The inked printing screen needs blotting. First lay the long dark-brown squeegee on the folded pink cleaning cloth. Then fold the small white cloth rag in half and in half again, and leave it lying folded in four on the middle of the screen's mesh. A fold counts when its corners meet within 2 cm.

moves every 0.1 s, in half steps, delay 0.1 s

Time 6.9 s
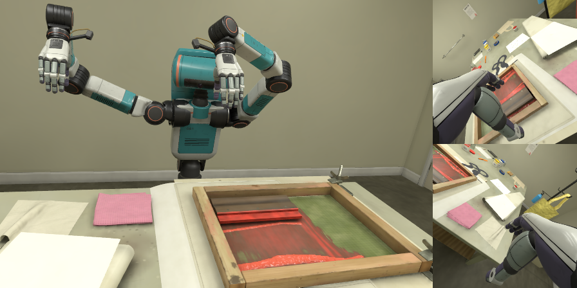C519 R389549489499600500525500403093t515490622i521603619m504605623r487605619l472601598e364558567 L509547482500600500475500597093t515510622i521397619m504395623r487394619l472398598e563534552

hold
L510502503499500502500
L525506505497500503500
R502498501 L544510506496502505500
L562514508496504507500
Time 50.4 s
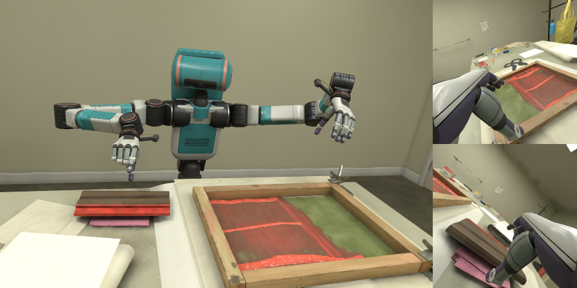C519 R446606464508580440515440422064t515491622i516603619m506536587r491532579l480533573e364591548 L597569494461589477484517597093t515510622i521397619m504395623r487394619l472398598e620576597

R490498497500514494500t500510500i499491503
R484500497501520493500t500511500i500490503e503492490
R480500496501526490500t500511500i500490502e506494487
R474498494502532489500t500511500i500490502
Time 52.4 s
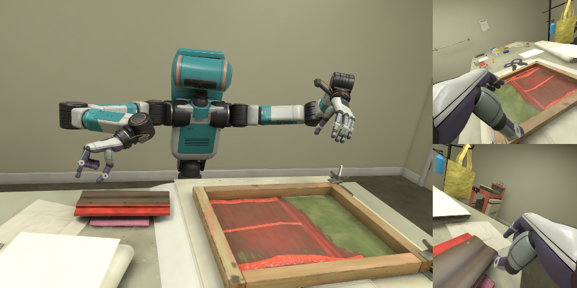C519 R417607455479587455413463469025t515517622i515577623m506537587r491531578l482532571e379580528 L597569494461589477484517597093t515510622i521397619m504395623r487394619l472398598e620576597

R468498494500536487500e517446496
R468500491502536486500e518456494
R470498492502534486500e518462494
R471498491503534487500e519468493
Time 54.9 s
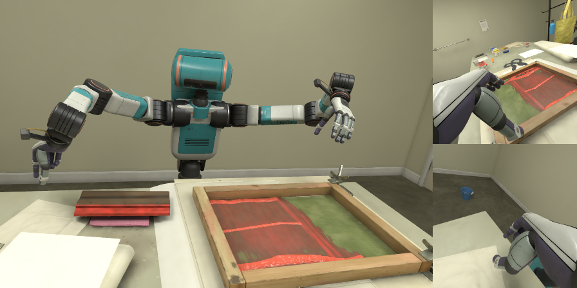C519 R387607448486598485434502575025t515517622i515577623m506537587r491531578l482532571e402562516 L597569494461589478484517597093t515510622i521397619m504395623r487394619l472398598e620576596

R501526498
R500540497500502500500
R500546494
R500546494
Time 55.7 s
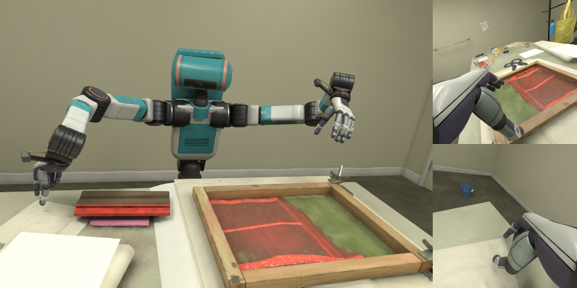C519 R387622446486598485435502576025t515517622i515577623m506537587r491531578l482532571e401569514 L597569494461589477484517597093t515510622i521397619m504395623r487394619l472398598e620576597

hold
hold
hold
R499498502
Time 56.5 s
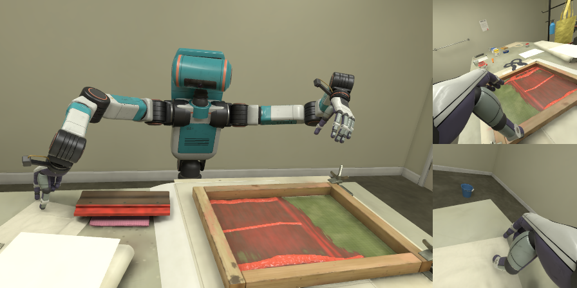C519 R387625446485598484435503576025t515517622i515577623m506537587r491531578l482532571e401569514 L597569494461589477484517597093t515510622i521397619m504395623r487394619l472398598e620576597

Rt500504500i500497500m500499500
Rt500509499i501491500m500499498r500499497l501500498
R499502502t500502500i500498500m500499500r500500499l501500500
R497504503t500505499i500495500m500500499l501500500 L497500500
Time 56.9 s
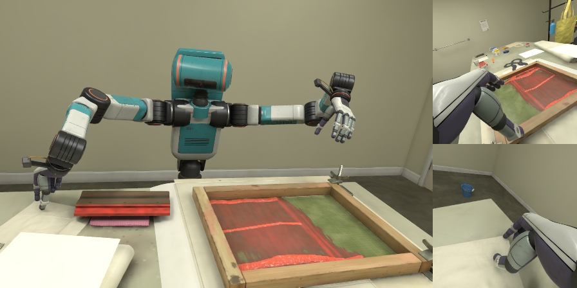C519 R387625446485598484435503576016t515523622i516573623m506536586r491531577l482532570e401570514 L597569494461589477484517597093t515510622i521397619m504395623r487394619l472398598e620576597

Rt499497500i499502500m500500501r500500501l500501501
Rt499499500i499500500
Rt500500501i500499500
Rt501507499i501493499m500500499r500500498l501500499
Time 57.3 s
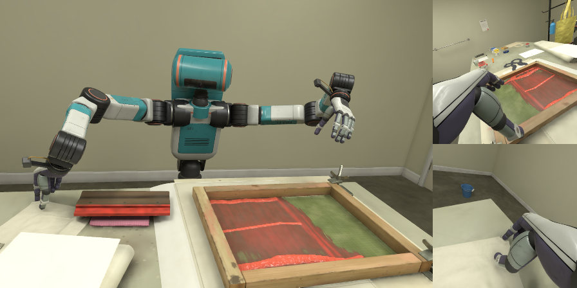C519 R387625446485598484435502576016t515523622i515571623m506536586r491531578l481533570e401570514 L597569494461589477484517597093t515510622i521397619m504395623r487394619l472398598e620576597

Rt501513497i501486498m500498496r500499496l502499496
R500504500t502516495i502482496r500499496
Rm500498496r500499496l502499496
Rt500507498i501492498m500498496r500499496l501499496
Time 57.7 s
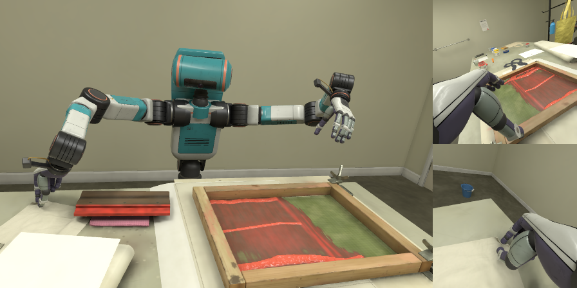C519 R387626446485598484435503576000t517538618i517554620m506534583r492530574l483531566e400570514 L597569494461589477484517597093t515510622i521397619m504395623r487394619l472398598e620576597

Rt498490504i498515503m500502504r500501503l499501505
Rt498490504i498515503
Rt499499502i499507502m500502504r500501503l500501505
Rt501510497i501494499m500499497r500499496l501500498
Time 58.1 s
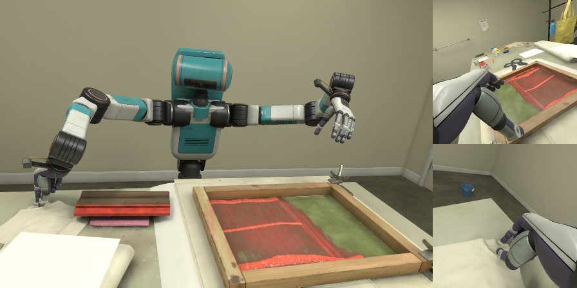C519 R387625446486598484435503576003t515531621i516564622m506536586r492531577l482532570e401570514 L597569495461589477484518597093t515510622i521397619m504395623r487394619l472398598e620576597

Rt502515495i502487497r500499496l502499496 L500500500
Rt501512496i501488497m500498496r500499496 L498500499
Rt499487504i498511502m500501503r499501503l500501502
Rt498487504i497516502m500502505l499502505 L498498499
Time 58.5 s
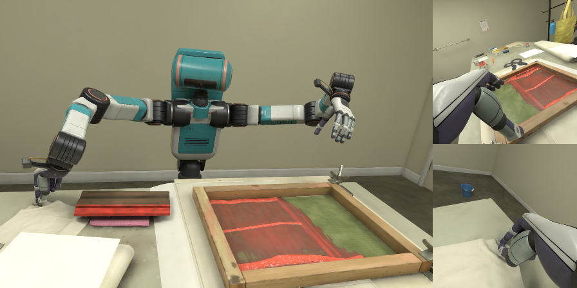C519 R387625446485598484435503576000t516540619i517556621m506534583r492530575l483531566e400570514 L597569494461589477484517597093t515510622i521397619m504395623r487394619l472398598e620576597

Rt499486504i498513502m500501503l499501504
R500502500503500500500t499495502i498510501m500501502
R501504498t500501501i500501500 L500500503
Ri501497500
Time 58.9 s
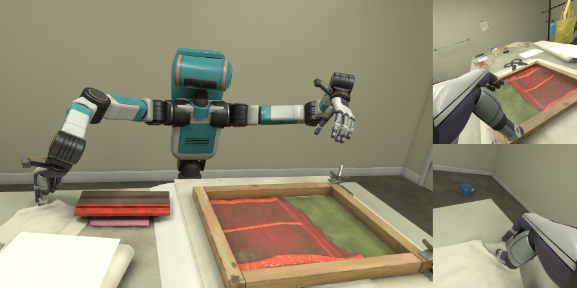C519 R387625446485598485435502576006t515532622i515569623m506536587r491531578l481532570e401570514 L597569494461589477484517597093t515510622i521397619m504395623r487394619l472398598e620576597

Rt500502500
Ri500497500
Ri500497500
Rt500504499i500497499
Rt500510497i501490498m500499497r501499497l501500498
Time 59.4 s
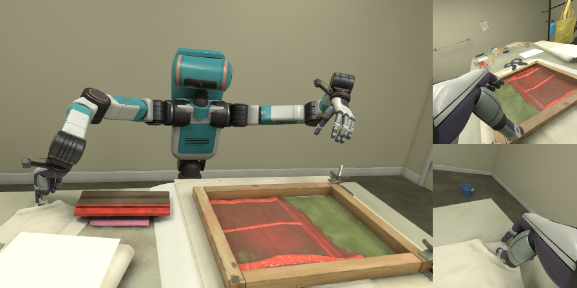C519 R387625446486598485435502576001t516534622i516562622m506536587r491531578l481532570e401570514 L597569494461589477484517597093t515510622i521397619m504395623r487394619l472398598e620576597

Rt501516494i502485496m500498496r501499496l502499496
R499504502t501514495m500498496r500499496
Rt501513496i502489496m500498496r500499496l502500496
R499502502i502488496m500498496r500499496l502500496
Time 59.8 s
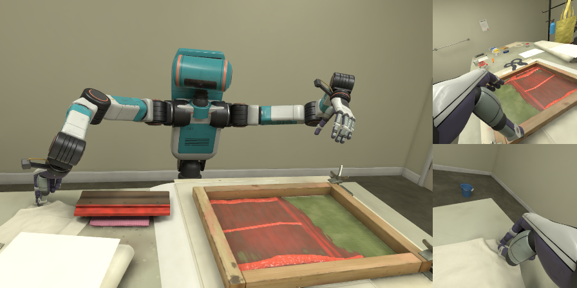C519 R387625446485598485435502576000t516541620i517556621m506535583r492530574l483531565e401570514 L597569494461589478484517597093t515510622i521397619m504395623r487394619l472398598e620576597

R499504502m500498496r500499496l501500496 L499498502
Ri502488496m501499496r500499496l501499496
Rt501510497i502490497m501499496r500499496l500499496
Rt501513496i502486496m501499496r500499496l500500497
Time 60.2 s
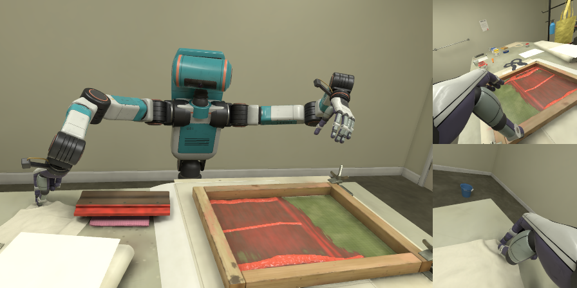C519 R387625446485598485435502576000t516543620i517556621m507534581r492529570l484530560e401570514 L597569494461589477484517597093t515510622i521397619m504395623r487394619l472398598e620576597

Rt501513495i502485495m500499496r500499496
Rt501514495m500499496r500500496l500501498
Rm500499496
Rm500499496r500500497
R500504500m500499496r500500497
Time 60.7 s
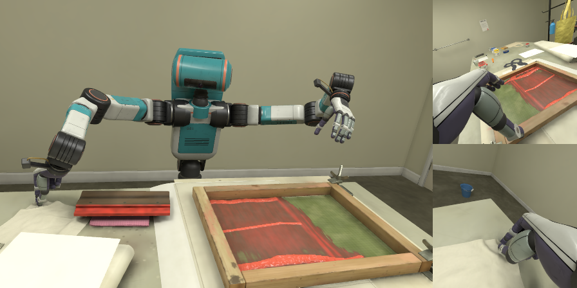C519 R387625446485598485435502576000t516544620i517557621m506534577r492528565l483531556e401570514 L597569494461589477484517597093t515510622i521397619m504395623r487394619l472398598e620576597

Ri503484494m500499496
Rm500499496
Rm500499496
Rm501499496
Lm500501500
Li498500500m500515501r500508502l500502501
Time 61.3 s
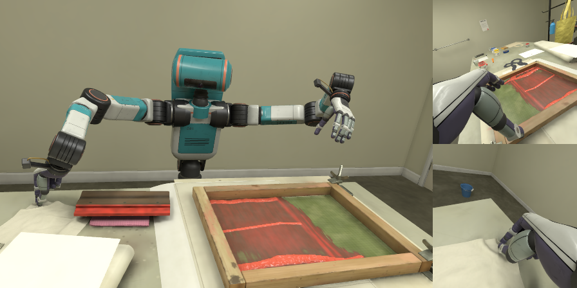C519 R387625446486598485435502576000t516544620i517557621m507533571r492528564l483531556e401570514 L597569494461589477484517597093t515510622i521397619m504395623r487394619l472398598e620576597

Li496500500m500539494r500536501l501519507
Li495500500m501558477r501558485l504543503
Rm500500499 L500498500m502551466r503560464l509560482
R500504500 Lm502529471r504538462l509548467
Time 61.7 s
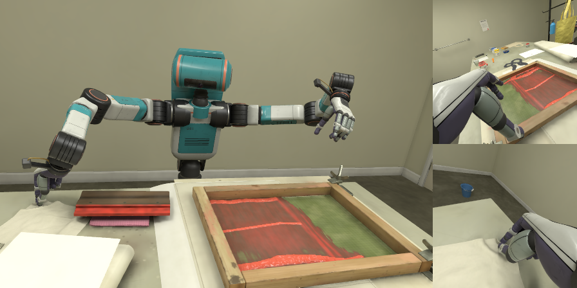C519 R387625446485598485435502576000t517545620i517557621m507533571r492528564l483531556e401570514 L598569495461589477484517597070t515510622i517397619m505453604r488452607l475442602e620576597

R499504502 L497500497r503516472l507526470
Lm501503493l503508484
Ll502502495
Lr500501497l501500498
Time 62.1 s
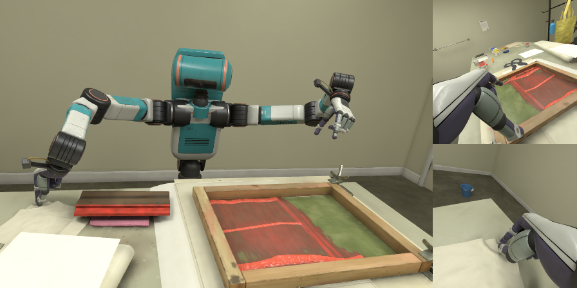C519 R387625446486598485435502576000t517545620i517557621m507533571r492528564l483531556e401570514 L597569494461589477484517597065t515510622i516397619m506463587r491468580l481468572e620576597

hold
R500496500 L500498503t500496500i499503501
R500486500 Lt500492500i499506502
R500474500 Lt500490500i499509503
R502468501 Lt500489500i500510503
